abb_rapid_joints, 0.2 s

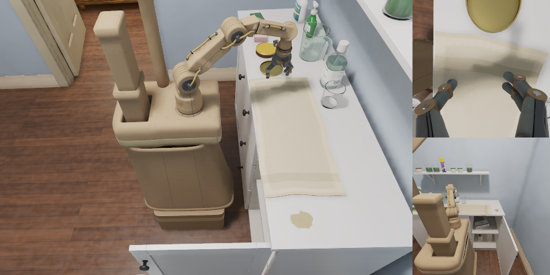R joints -17 43 67 -13 79 -22, 435 149 948, 2 16 -99, 97 22 5, 68, tips 0 -44 122, 10 39 123, -10 39 123. Torso joints 430. Camera 157 -805 1749, -3 61 -79, 100 -1 -4
MoveAbsJ [-16.6,43.4,66.5,-12.9,78.7,-22.1], vmax, fine, tool0;
g_MoveTo 67.8;
Set_thumb [0.0,-43.6,122.3];
Set_index [9.7,38.7,122.9];
Set_middle [-9.7,38.7,122.9];
Set_torso [430.4];

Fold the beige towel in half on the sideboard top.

MoveAbsJ [-19.6,54.5,50.6,-11.8,81.2,-11.5], vmax, fine, tool0;
g_MoveTo 60.6;
Set_thumb [0.0,-39.6,122.3];
Set_index [9.7,35.0,122.9];
Set_middle [-9.7,35.0,122.9];
